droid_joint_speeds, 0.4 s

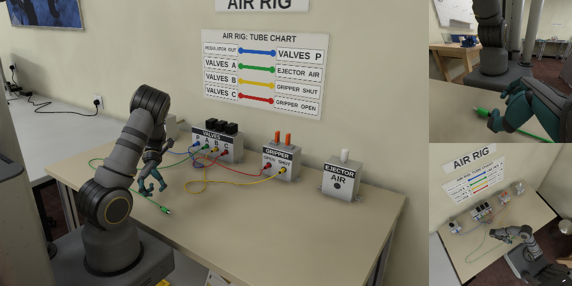R joints 2 37 40 106 163 -101 70, 282 82 48, -8 -68 -73, -99 11 1, 15, tips 14 20 91, 14 59 92, 5 37 62. Torso joints 508. Base. Camera -288 -627 602, 71 58 -40, 63 -78 -3

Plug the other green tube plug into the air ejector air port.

[0.11, 0.08, -0.13, 0.20, -0.18, 0.26, -0.08, 0.81, 0.000, 0.000, 0.000, 0.000, 0.000, 0.000, 0.000, 0.000, 0.000, 0.000, 0.000, 0.000, 0.000]
